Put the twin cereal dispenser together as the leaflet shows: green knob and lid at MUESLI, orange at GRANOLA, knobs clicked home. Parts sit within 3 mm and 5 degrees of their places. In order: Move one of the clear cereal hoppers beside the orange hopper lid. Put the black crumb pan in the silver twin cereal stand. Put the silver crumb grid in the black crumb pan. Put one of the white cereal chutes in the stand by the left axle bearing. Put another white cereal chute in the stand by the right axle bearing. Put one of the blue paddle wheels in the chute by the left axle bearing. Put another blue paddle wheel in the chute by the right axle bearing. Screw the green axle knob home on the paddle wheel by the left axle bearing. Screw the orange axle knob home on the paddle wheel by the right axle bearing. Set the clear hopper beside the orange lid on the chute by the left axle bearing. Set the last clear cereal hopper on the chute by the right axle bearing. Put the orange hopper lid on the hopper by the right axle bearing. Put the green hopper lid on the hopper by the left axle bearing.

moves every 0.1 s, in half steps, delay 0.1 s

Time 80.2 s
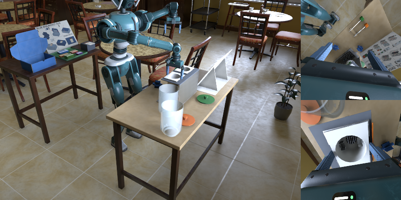C531 R546698666499600499418500557105e474627670 L550649782500600500600500502110e551614854

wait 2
R498502501501500502510 L500500500500500500460
L500500500500500500460
L500500500500500500460
R495502504 L498500501500500500460
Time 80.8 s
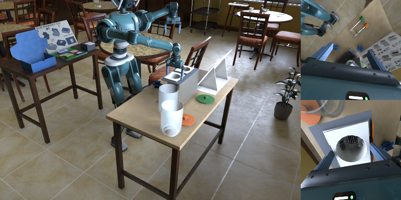C531 R547698666500600500418500558109e474627670 L550649782499600500600501502096e551614854

L498500501500500500466
hold
hold
hold
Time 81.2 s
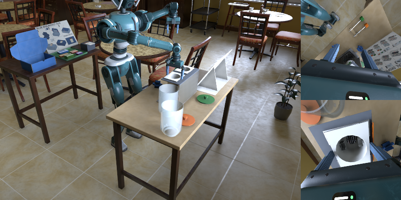C531 R547698666500600500418500558109e474627670 L550649782499600500600501502060e551614854

hold
hold
R495492504 L505512493
R495472504e498476501 L518534481
R485452504e489460493 L530560466
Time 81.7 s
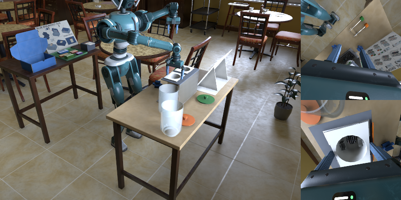C531 R547697666500600499418500558109e474625670 L551651781499600500600501502058e552614853

R470444504e470458478 L538582455500496500500
R446452502500496503500 L548598444500486500500
R423450502501486502500 L553604438499470498500
R404444502500474500500 L553606438499458498500
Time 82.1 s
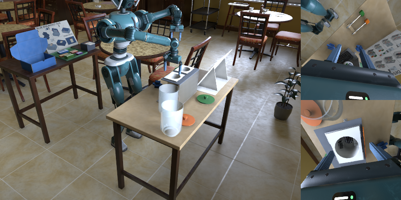C531 R538687667499600499417500556110e463615662 L560669771499600501600501510058e557618844

R393442503500462500500 L553606438499448498500
R387446505501452502500 L553606438499444498500e524526427
R385452507501446502500 L554606439499444498500e520528425
R384454505503442500500 L555606441499448498500e516534421
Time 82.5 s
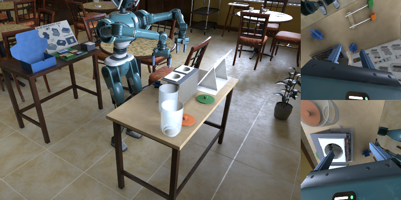C531 R516675668500600499404500529110e441608653 L571691758499600501589501545058e563623829

R384456505504440502500 L555606441499452498500e512548419
R383456506502440503500 L552608443499460498500e507554415
R384456508501442502500 L549606446499472498500
R385454507501448502500 L541594455499486498500
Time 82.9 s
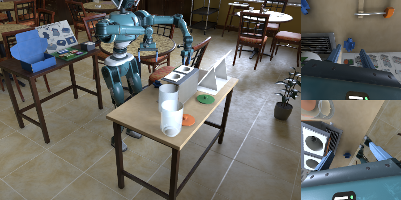C531 R492666669500600500401500487110e416608649 L582714747498600501571500571058e564634811

R388454504501454502500e394514508 L528574468499494498500
R403462506501466502500 L516548482
R421470504500480503500 L508524491
R448480503 L503510495
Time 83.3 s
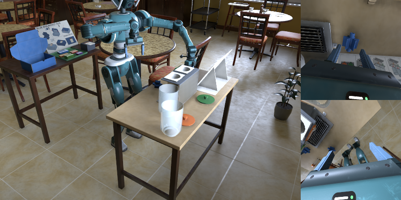C531 R470657670501600500409501459110e396612651 L588728741499600501567500574058e563641803

R477490500
R494498499501500502500
hold
hold
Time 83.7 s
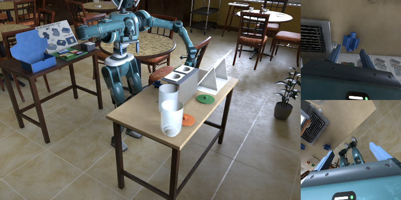C531 R465655671500600500410500457110e394613651 L588728741499600501568500574058e563641803

hold
L503516500
L503534500
L500544500500502500500
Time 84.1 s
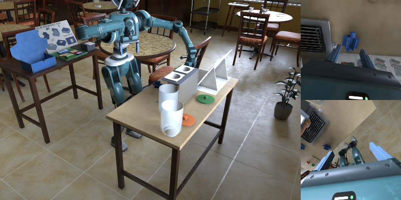C531 R465655671500600500410500457110e394613651 L588730741499600501568500574058e562643802

L499542498
L500538500499500498500
L500532500
L500520500
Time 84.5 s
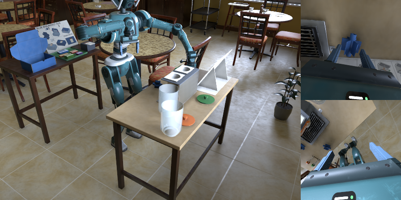C531 R465655670500600500410500457110e394613651 L588739741500600500568500573058e561648800

hold
hold
hold
L500498500500500500460
L500500500500500500460
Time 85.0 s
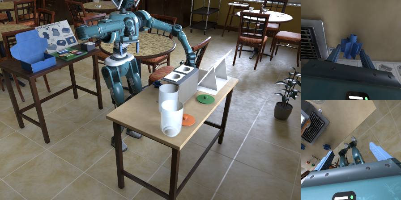C531 R465655671500600500410500457110e394613651 L588741741500600500568500573058e561649800

L500500500500500500460
L500500500500500500460
L500500500500500500464
hold
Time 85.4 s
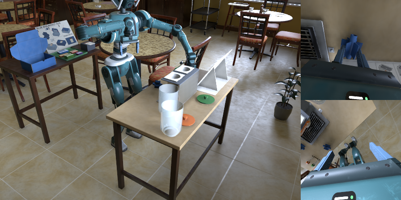C531 R465655671500600500410500457110e394613651 L588741741500600500568500573034e561649800

L500486500
L500464500
L503436498
L505412496501498502500
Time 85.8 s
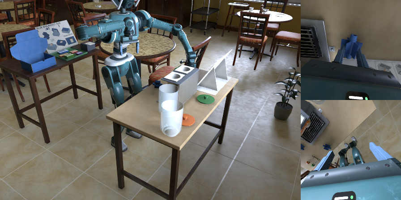C531 R465655671500600500410500457110e394613651 L588736741500600500568500573034e562645802

L507392492501496502500
L507386489500494500500
L504384486500494500500
L502382483501494502500
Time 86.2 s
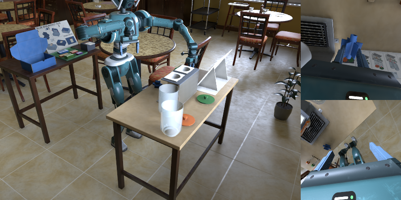C531 R465655671500600500410500457110e394613651 L589713739500600500566500575034e564633805

L494382474501494502500
L487388464500494500500e494442477
L476400453502494499500
L466414440502494499500
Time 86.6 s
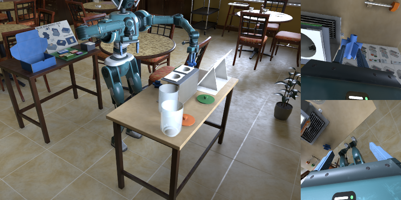C531 R465655671500600500410500457110e394613651 L588689733500600500562500578034e563622801

R500500500 L455438424500492500500
L448462409500492500500
L444486404500494500500
L445506405500496500500
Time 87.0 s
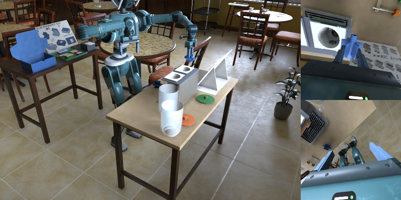C531 R465655671500600500410500457110e394613651 L578677716500600501558499581034e557618785

L458520424500496500500
L473528450
L486528476
L494518489
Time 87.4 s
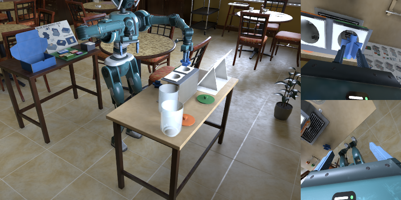C531 R465655670500600500410500457110e394613651 L571682702499600502556499583034e552622773

hold
hold
hold
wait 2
L498512501498498501500
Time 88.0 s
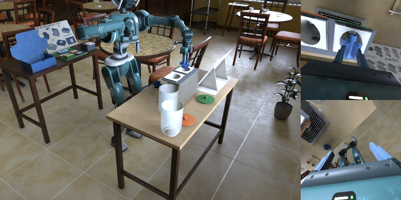C531 R465655671500600500410500457110e394613651 L570683701500600501556499583034e552622773

L498526501
L498538501498500501500
L500542500
L498548501
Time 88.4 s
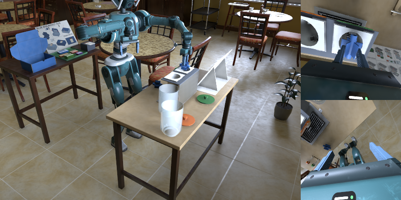C531 R465655671500600500410500457110e394613651 L570690701499600500556501583034e552626773

L500548500
L500548500
L500544500
L500540500
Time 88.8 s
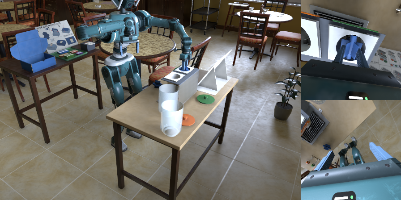C531 R465655671500600500410500457110e394613651 L570699701499600500556501583034e552631772

L500534500
L500528500
L500520500
L499510498
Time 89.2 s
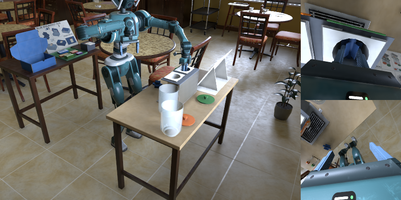C531 R465655671500600500410500457110e394613651 L570706701499600500556500583034e552635772

hold
hold
hold
R500500500500500500460 L500502500500500500515
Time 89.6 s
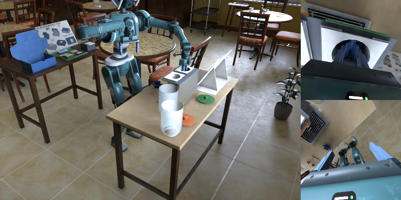C531 R465655671500600500410500457110e394613651 L570707701499600500556500583034e551635771

R500500500500500500460
R500500500500500500460
R500500500500500500460
R500500500500500500468
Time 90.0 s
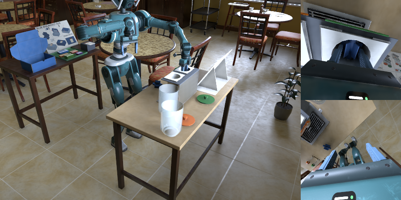C531 R465655671500600500410500457081e394613651 L570707701499600500556500583049e551635771

hold
hold
hold
hold
